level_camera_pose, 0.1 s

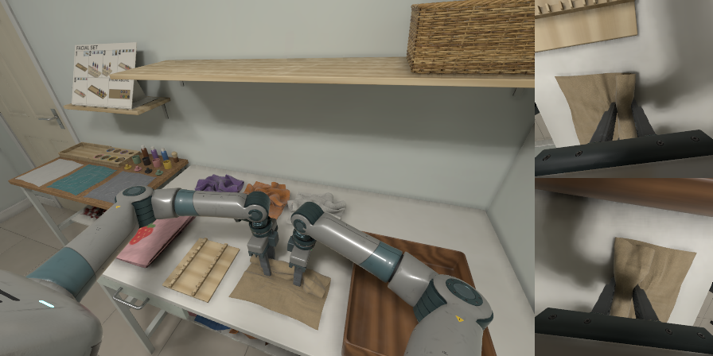R 56 718 509, -8 100 3, -37 0 -93, 35. L -39 714 548, 8 100 -3, 37 0 93, 33. Base. Camera 1533, -4 54 84, 100 7 0
R514679377492600503463500407035 L490679387508600497537500593033 B500500500

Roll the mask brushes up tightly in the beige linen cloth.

R515679379492600503463500407042 L491679388508600497537500593046
